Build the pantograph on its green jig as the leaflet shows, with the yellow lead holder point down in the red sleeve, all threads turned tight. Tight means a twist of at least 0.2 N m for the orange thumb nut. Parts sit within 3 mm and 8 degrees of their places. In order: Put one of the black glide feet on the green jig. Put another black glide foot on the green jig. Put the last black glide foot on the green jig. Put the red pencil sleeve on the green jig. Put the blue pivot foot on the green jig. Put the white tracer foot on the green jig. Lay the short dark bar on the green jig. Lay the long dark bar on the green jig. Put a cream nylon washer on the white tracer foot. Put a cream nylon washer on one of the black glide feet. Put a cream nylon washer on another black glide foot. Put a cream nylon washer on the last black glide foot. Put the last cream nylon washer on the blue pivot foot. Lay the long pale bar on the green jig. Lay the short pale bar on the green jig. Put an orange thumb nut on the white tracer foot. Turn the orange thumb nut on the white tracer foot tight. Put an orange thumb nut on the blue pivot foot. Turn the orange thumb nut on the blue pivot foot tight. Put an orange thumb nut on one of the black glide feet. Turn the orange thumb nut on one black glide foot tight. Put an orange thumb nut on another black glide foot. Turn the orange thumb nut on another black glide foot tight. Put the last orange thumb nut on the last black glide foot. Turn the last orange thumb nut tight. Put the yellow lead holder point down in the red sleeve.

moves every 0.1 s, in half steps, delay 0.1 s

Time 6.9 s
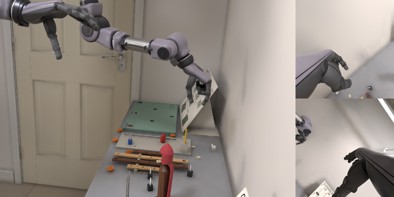C518 R456532459566571474575436514096t515488623i526605624m505606625r484606622l460602603e326518459 L550592538500600500402500520016t515476624i522432626m505456574r489460566l473462560e450537569

R500520500e501520498 L500520500e500520500
R500530500e501532498 L500530500e500532500
R500540500e501540503 L500538500e500538500
R500548500e500546511 L500548500e500542500
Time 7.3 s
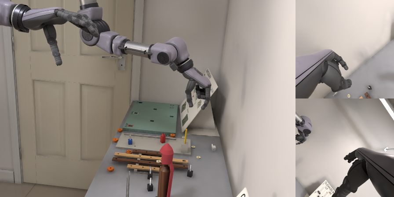C518 R456536459566571474575436514096t515488623i526605624m505606625r484606622l460602603e326522459 L550597538500600500402500520016t515476624i522432626m505456574r489460566l473462560e450540569

R500556500e501548520 L500556500e501544498
R500550500e499546513 L500550500e500542500
R500540500e500542504 L500540500e500540500
R500538500e501540498 L500536500e500540500
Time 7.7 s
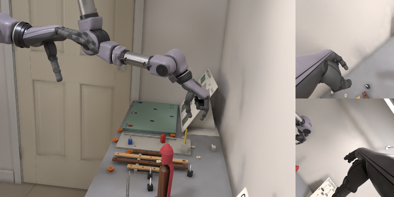C518 R456547459566571474575436514096t515488623i526605624m505606625r484606622l460602603e326531461 L551608538500600500402500520016t515476624i522432626m505456574r489460566l473462560e450549569

R500540500e500542500 L500540500e500542500
R500540500e501542498 L500540500e500542500
R500542500e500542500 L500542500e500542500
R500540500e501542498 L500540500e500542500
